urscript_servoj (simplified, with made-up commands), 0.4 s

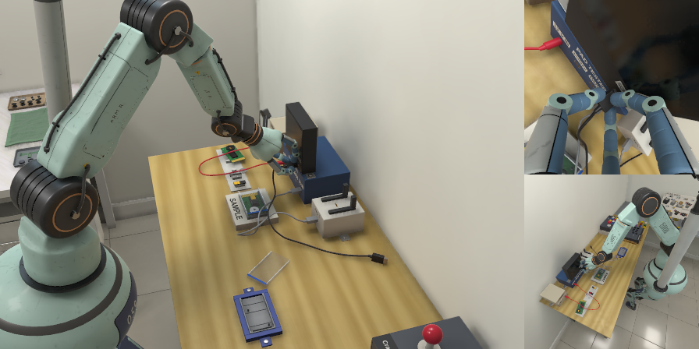R joints -49 34 115 51 -26 33, 423 419 113, 62 31 -72, 65 -72 25, 14, tips 0 -18 146, 6 4 142, -19 9 146. Torso joints 275. Base. Camera 386 -784 920, -3 82 -58, 100 2 -3
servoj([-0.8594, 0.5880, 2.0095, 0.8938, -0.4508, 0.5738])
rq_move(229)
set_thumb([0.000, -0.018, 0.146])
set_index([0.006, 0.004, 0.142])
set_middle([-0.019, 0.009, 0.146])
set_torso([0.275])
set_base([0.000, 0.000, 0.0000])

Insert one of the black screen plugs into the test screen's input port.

servoj([-0.8514, 0.5990, 1.9893, 0.8778, -0.4548, 0.5788])
rq_move(255)
set_thumb([0.000, -0.005, 0.140])
set_index([0.001, 0.000, 0.139])
set_middle([-0.003, -0.002, 0.138])
set_base([0.000, 0.000, -0.0002])
